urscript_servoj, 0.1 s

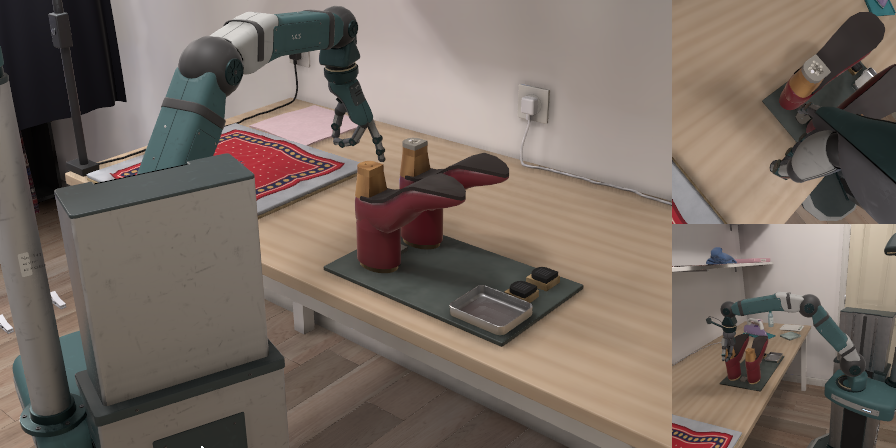R joints 60 30 68 75 93, 388 -507 224, 58 19 -79, -67 -43 -60, 41, tips 15 42 124, 27 143 97, 4 53 125. Torso joints 490. Base. Camera -1163 276 852, 81 -40 -43, -46 -89 -4
servoj([1.0511, 0.5237, 1.1911, 1.3077, 1.6149])
rq_move(146)
set_thumb([0.015, 0.042, 0.124])
set_index([0.027, 0.143, 0.097])
set_middle([0.004, 0.053, 0.125])
set_torso([0.490])
set_base([0.000, 0.000, 0.0000])

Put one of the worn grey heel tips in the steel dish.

servoj([1.0405, 0.5936, 1.1374, 1.3704, 1.7651])
rq_move(147)
set_middle([0.004, 0.054, 0.125])
